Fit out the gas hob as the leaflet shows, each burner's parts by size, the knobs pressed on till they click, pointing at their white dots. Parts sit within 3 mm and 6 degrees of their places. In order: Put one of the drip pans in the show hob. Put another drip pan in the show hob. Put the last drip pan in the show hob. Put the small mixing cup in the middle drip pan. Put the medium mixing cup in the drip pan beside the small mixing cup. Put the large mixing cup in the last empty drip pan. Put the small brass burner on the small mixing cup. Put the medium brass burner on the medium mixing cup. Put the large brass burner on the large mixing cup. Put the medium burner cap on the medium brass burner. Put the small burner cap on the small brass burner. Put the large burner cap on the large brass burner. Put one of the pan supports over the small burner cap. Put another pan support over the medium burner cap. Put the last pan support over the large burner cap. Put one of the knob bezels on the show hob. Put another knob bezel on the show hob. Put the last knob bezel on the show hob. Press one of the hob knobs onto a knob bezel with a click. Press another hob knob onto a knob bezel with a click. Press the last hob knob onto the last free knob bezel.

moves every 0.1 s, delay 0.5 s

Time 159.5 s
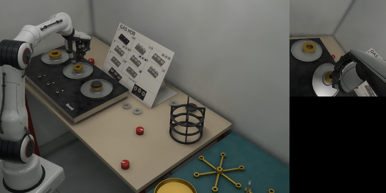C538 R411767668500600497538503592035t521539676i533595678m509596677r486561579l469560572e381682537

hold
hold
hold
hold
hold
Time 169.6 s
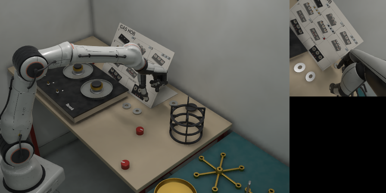C538 R511771596513598487558503581042t522523677i521610678m509562606r486557594l470555585e402682522

R537519513500502496500
R527517510
R517514508
R510511505
R505508503500501498500
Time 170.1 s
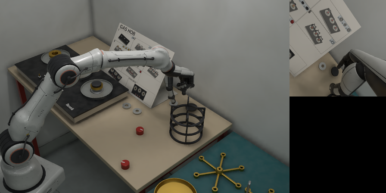C538 R542779601515597483563504577042t522523677i521610678m509562606r486557594l470555585e426698534

R502504502
R500501501
hold
hold
hold
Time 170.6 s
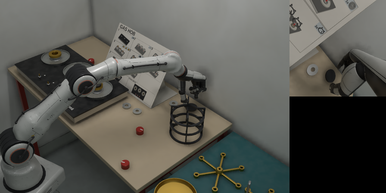C538 R556788606517597482565503576042t522523676i521610678m509562606r486557594l470555585e437712539

hold
R498499500
R497499501
hold
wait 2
R499503500
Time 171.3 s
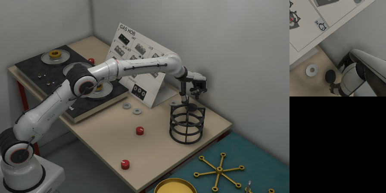C538 R557790606518597482565502576042t522523676i521610678m509562606r486557594l470555585e438713540

R499507499
R498511499
R499512499
R499511500
R499507500
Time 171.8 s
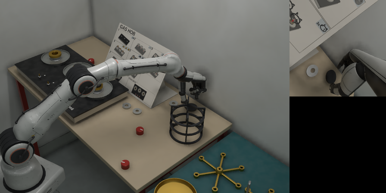C538 R556790607518597482565502576042t522523676i521610678m509562606r486557594l470555585e437713540

R498504499
R499503499
hold
hold
Rt500504500i500498500
